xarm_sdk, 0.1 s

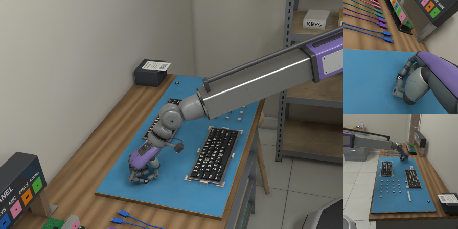R 896 203 11, 0 0 -100, 92 40 0, 0, tips 18 33 104, 19 59 104, 6 36 86, -9 31 78, -18 32 70. Base. Camera 735 1167 872, 5 -84 -54, -100 -1 -8
arm.set_servo_cartesian([895.9, 202.6, 10.9, 179.9, 0.0, 113.6])
arm.set_gripper_position(0)
arm.move_thumb(17.6, 33.5, 104.2)
arm.move_index(19.0, 59.2, 103.8)
arm.move_middle(6.5, 35.9, 86.4)
arm.move_ring(-8.6, 31.1, 78.1)
arm.move_little(-18.2, 32.0, 69.9)
base.move(0.0, 0.0, 0.0)

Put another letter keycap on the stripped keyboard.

arm.set_servo_cartesian([896.0, 202.6, 10.1, 179.9, 0.0, 113.7])
arm.move_thumb(17.6, 35.3, 102.6)
arm.move_index(19.0, 56.2, 102.3)
arm.move_middle(6.5, 34.9, 83.4)
arm.move_ring(-8.6, 30.6, 74.6)
arm.move_little(-17.2, 31.5, 67.5)
base.move(0.1, 0.1, 0.0)
